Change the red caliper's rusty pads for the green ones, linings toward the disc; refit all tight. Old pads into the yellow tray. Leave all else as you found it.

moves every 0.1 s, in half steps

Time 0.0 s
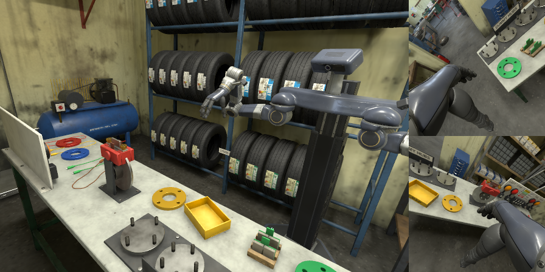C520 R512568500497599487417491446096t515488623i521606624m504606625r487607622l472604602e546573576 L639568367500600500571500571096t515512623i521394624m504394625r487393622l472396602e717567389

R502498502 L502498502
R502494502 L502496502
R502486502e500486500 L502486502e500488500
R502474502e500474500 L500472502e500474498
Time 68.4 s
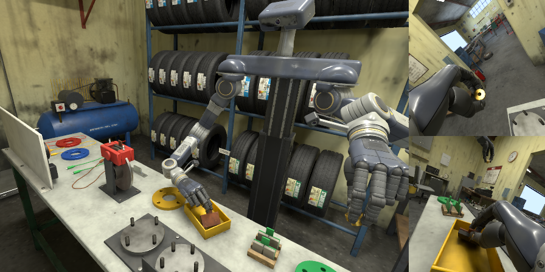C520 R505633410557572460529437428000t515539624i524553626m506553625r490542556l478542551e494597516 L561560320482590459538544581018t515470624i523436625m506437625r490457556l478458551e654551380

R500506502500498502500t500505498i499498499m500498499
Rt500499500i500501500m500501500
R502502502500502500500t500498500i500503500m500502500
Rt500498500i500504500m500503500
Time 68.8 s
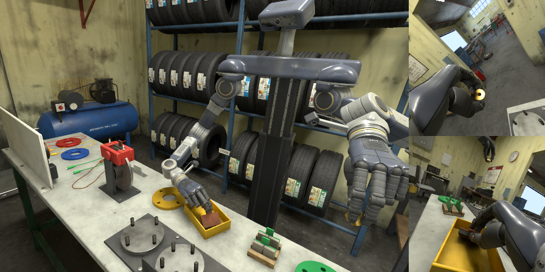C520 R505634410557572460529437428003t515537625i523554625m507555625r490542556l478542551e494597516 L561560320482590459538544581018t514470624i523436625m506437625r490457556l478458551e654551380

R502498500t500497500i500505500m500504500
R502484502t500489499i500511500m500511500r500498503l500500502
R505470503498498502500t500487499i500511500m500511500r500498506l501498505
R522466512493488517500t500488499i500508500r500498506l501497505
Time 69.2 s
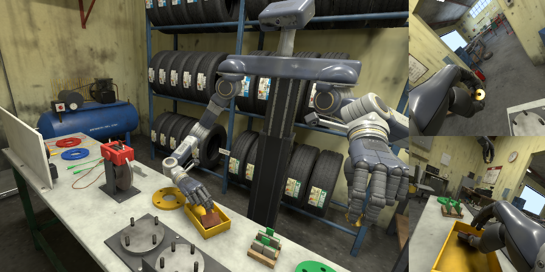C520 R506631410556572460530437429022t515527624i523564625m507564625r490541559l478542553e494597517 L561560320482590459538544581018t514470624i523436625m506437625r490457556l478458551e654551380

R544468521487478533500r500500503l501498505
R557474523485470545500r500500502l500500503e475480519 Lt503486496
R560482520483466556500t500503500r500500502l500500502e462474513
R560488518484464560500t500505501r500500502l500500502
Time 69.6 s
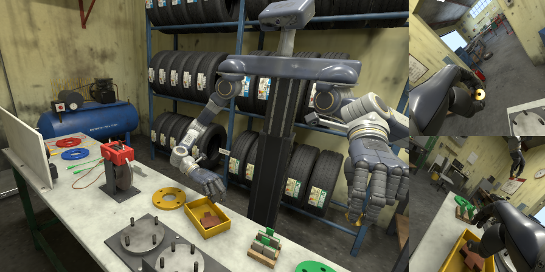C520 R516626414538584461564446445032t515521624i523568625m507568625r490540563l478540558e489593521 L561560320482590459538544581018t514470624i523436625m506437625r490457556l478458551e654551380

R558488516486462557500r500500502
R559488512489460555500t500503500r500500502
R560490508489456553500
R564490505490450546500t500501500
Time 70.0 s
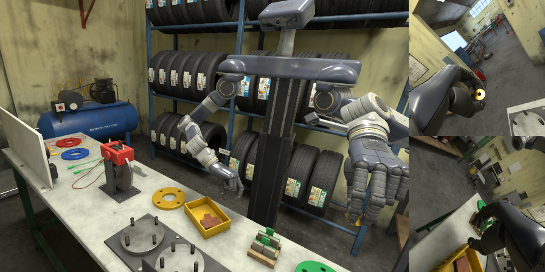C520 R528624417512591460594477475027t515526624i523568625m507568625r490540566l478540559e478586514 L561560320482590459538544581018t515470624i523436625m506437625r490457556l478458551e654551380

R567488501493446540500
R569488490496440535500
R569488478497436531500
R567490462498434523500e498458336
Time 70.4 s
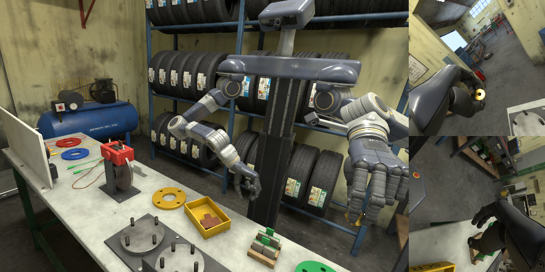C520 R543622414504592460598505520026t515526624i523568625m507568625r490540566l478540559e470581486 L561560320482590459538544581018t515470624i523436625m506437625r490457556l478458551e654551380

R560490447501434516500
R547490431505436503500
R533490419509438492500
R517494420508446488500
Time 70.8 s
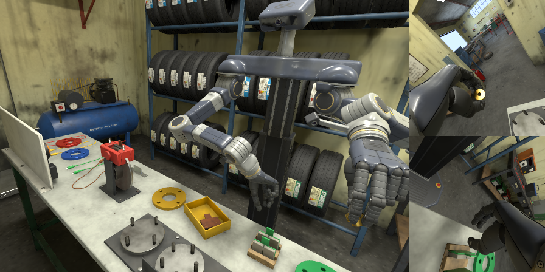C520 R553620401515593467580509560026t515526624i523568625m507568625r490540566l478540559e479571454 L561560319482590459538544581018t515470624i523436625m506437625r490457556l478458551e654551380

R505498424506458489500
R499504433505468491500
R496510456501480496500
R496512476498490500500
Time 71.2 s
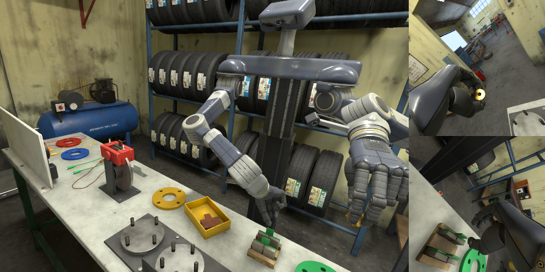C520 R555620384531593479557499582026t515526624i523568625m507568625r490540566l478540559e493565438 L561560319482590459538544581018t515470624i523436625m506437625r490457556l478458551e654551380

R495508493
hold
hold
hold
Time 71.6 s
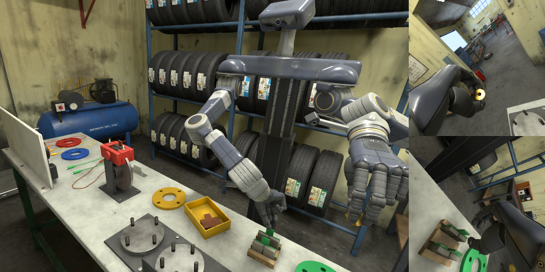C520 R554621383531593479556500583026t515526624i523568625m507568625r490540566l478540559e494565437 L561560320482590459538544581018t515470624i523436625m506437625r490457556l478458551e654551380

hold
hold
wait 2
R498508502t500505500i500495500m499495500
R500518502500498500500
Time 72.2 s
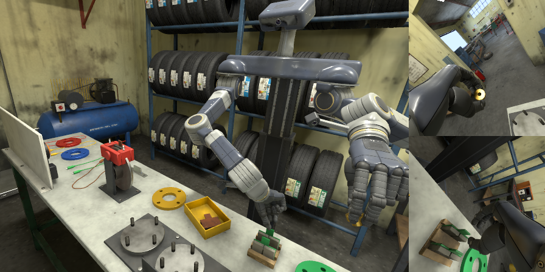C520 R554622383531593479556500583025t515527625i523567625m507567625r490540566l478540559e495565437 L561560319482590459538544581018t515470624i523436625m506437625r490457556l478458551e654551380

R500526502t500505500i500495500m500495500e514498489
R500530500502498500500t500505500i500495500m500495500
R500526500t500505500i500495500m500495500
R501518504t500505500i500495500m500495500
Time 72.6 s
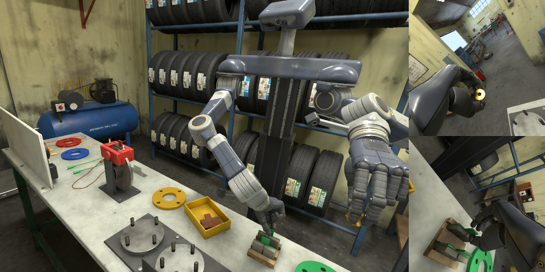C520 R555629383531593480555499584011t515534625i524560626m506560626r490540566l478540559e498565436 L561560319482590459538544581018t515470624i523436625m506437625r490457556l478458551e654551380

R499508504t500505500i500495500m500495500
Rt500505500i500495500m500495500
Rt500505500i500494500m500495500
Rt500502500
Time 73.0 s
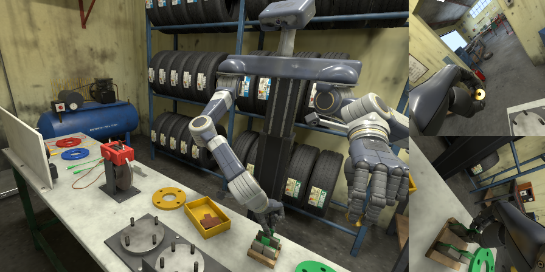C520 R555630383531593480555499584002t515538625i524555626m506555626r490540566l478540559e498566436 L561560320482590459538544581018t515470624i523436625m506437625r490457556l478458551e654551380

Rt500506497i499497498m500497498
Rt501512495i499496497m500496497r500500497l500500498
Rt502516494i498495497m499495496l501500497
R500496502r500500497
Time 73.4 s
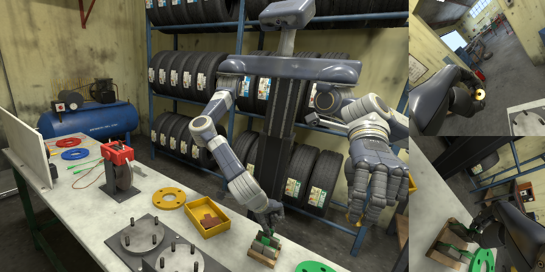C520 R555630383531593480555499584000t515539624i524554625m506554625r490540564l479540558e498566436 L561560319482590459538544581018t515470624i523436625m506437625r490457556l478458551e654551380

R500484502i498493498m499494497r500500497l501501498
R499466504500502500500t501513495r500500497l501500498
R489442508502508502500i499492497l500500498
R478422512505516503500r500500497l500500498
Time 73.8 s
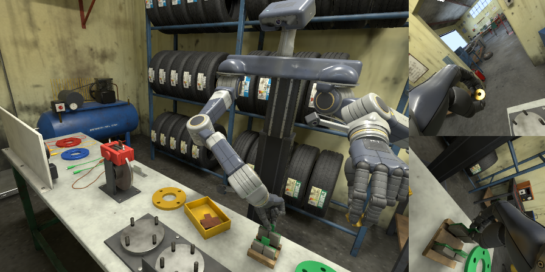C520 R554623383530593480557499582000t515540624i523554626m506554625r490540560l479540555e495564437 L561560319482590459538544581018t515470624i523436625m506437625r490457556l478458551e654551380

R461416519506524509500e441476522
R444420528506532513500i498494497r500501497l500501498e430472532
R431428534505538515500e425474545
R427434537501540518500e428474551
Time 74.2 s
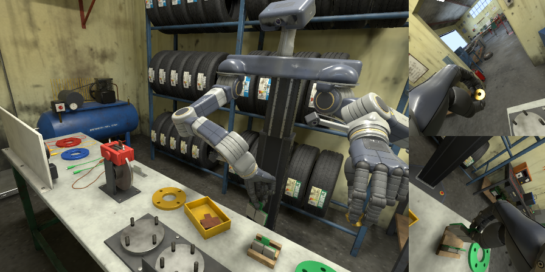C520 R542606388516596478575502566000t515540624i523554625m506554625r490541557l479541553e479559445 L561560319482590459538544581018t515470624i523436625m506437625r490457556l478458551e654551380

R424440540497544521500r500501499l500501498e431476559
R422444540495548519500e435478568
R420448540492550514500e438480578
R418450543488552510500i499492497r499501499e443486591
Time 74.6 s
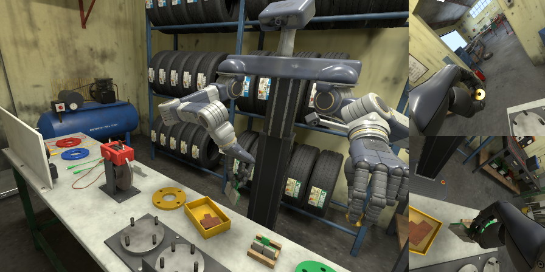C520 R523594396494596472592516535000t515540624i523555625m506554625r490541557l478542551e464554461 L561560319482590459538544581018t515470624i523436625m506437625r490457556l478458551e654551380

R416454543485554505500e451492602
R414456543484554499500
R412460544485556493500
R412462542485556486500
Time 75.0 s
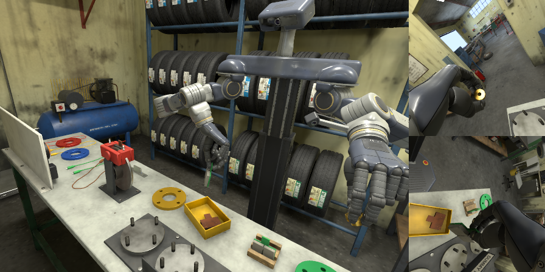C520 R503584405481592466598517492000t515540624i524554625m506554625r490542556l478542551e455555486 L561560320482590459538544581018t515470624i523436625m506437625r490457556l478458551e654551380

R410462542487558482500e503524611
R408464542486560480500e513524609
R408468544486560480500e523528600
R408470544488558478500e531528586
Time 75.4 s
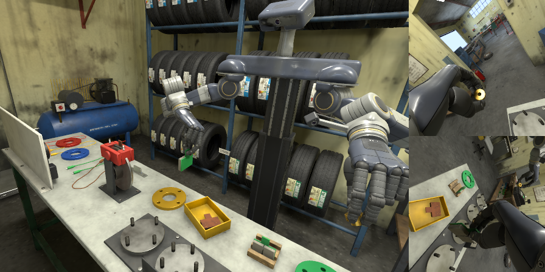C520 R483576414480592465585499448000t515540624i524554625m506554625r490542556l478542551e458562511 L561560320482590459538544581018t515470624i523436625m506437625r490457556l478458551e654551380

R408470542488558478500e533526573
R408472542490560477500e531518564
R408474544494560479500
R408474542498562478500
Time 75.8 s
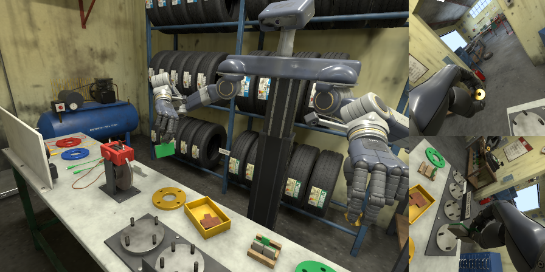C520 R462570424481593468551482416000t515540624i524554625m506554625r490542556l478542551e465566525 L561560320482590459538544581018t515470624i523436625m506437625r490457556l478458551e654551380

R408478542504562479500
R408480542511560480500e492462524
R407482540513560483500e485450519
R406484541516560489500e481448509
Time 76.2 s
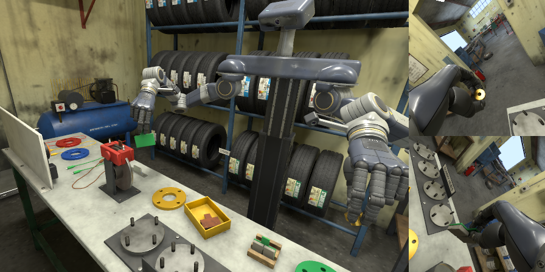C520 R440566433484597483504483402000t515540624i524554625m506554625r490542556l478542551e465560531 L561560320482590459538544581018t515470624i523436625m506437625r490457556l478458551e654551380

R408488542519558495500e480448503
R410492542520556499500e479446496
R407498540519552503500e480452489
R409506540517546507500e484462489
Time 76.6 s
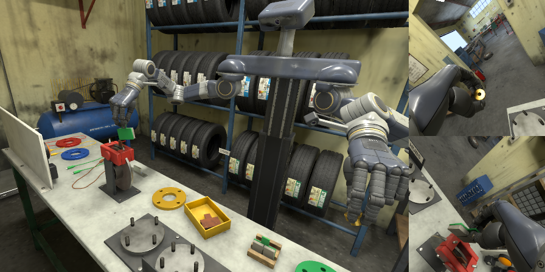C520 R419565443483598504462497408000t515540624i524554625m506554625r490542556l478542551e461549531 L561560320482590459538544581018t515470624i523436625m506437625r490457556l478458551e654551380

R417520539514540510500e493484495
R431532534508532511500e497500494
R459534523505520507500
R486530511503510504500
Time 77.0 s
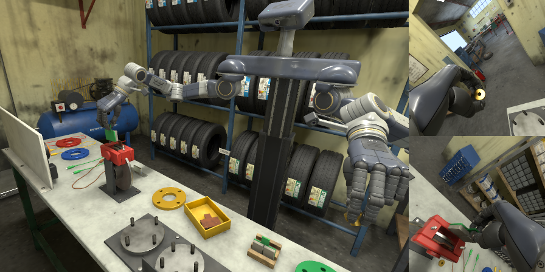C520 R404571450480597515441501419000t515540624i524554625m506554625r490542556l478542551e460547530 L561560320482590459538544581018t515470624i523436625m506437625r490457556l478458551e654551380

R498516502500504502500
R504504499
hold
hold
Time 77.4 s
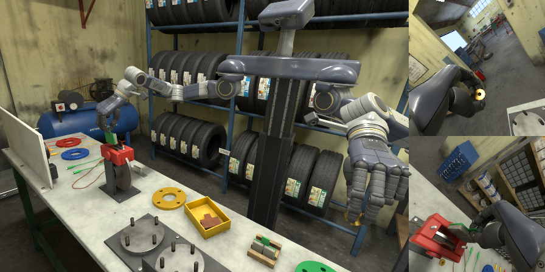C520 R403574451480597516439501421000t515540624i524554625m506554625r490542556l478542551e461549530 L561560320482590459538544581018t515470624i523436625m506437625r490457556l478458551e654551380

hold
hold
R504496501
R506496499
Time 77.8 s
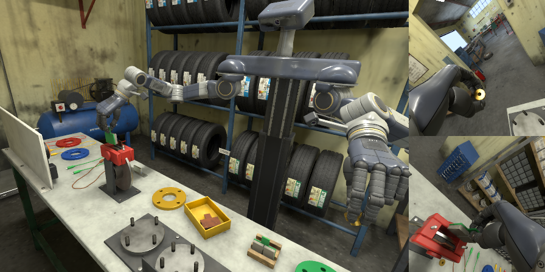C520 R403574451480597516439501421000t515540624i524554625m506554625r490542556l478542551e461549530 L561560320482590459538544581018t515470624i523436625m506437625r490457556l478458551e654551380

hold
hold
hold
R507504503498498498500
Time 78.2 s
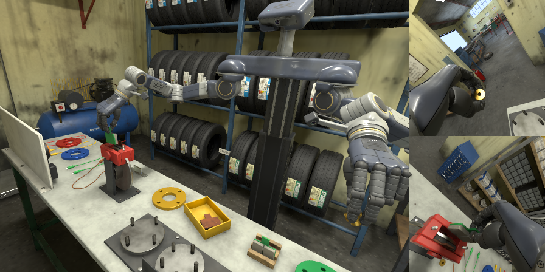C520 R403574450480597516439501421000t515540624i524554625m506554625r490542556l478542551e461549530 L561560320482590459538544581018t515470624i523436625m506437625r490457556l478458551e654551380

R511514504497496496500
R511518504
R507518503498498498500
R498512500
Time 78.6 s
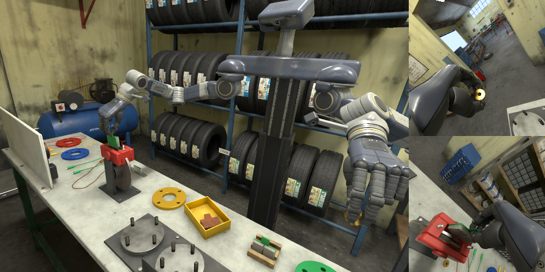C520 R405578451481597514441500420000t515540624i524554625m506554625r490542556l478542551e462552531 L561560320482590459538544581018t515470624i523436625m506437625r490457556l478458551e654551380

R490506500
R493502497502500502500
R499502496505500505500
R504502497505500505500
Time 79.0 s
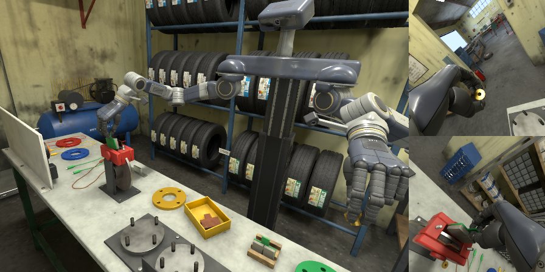C520 R403580450481597515441501419000t515540624i524554625m506554625r490542556l478542551e462553530 L561560320482590459538544581018t515470624i523436625m506437625r490457556l478458551e654551380

R506500499503500506500
R508500499503500508500
R506502499505500507500
R506506499505500505500
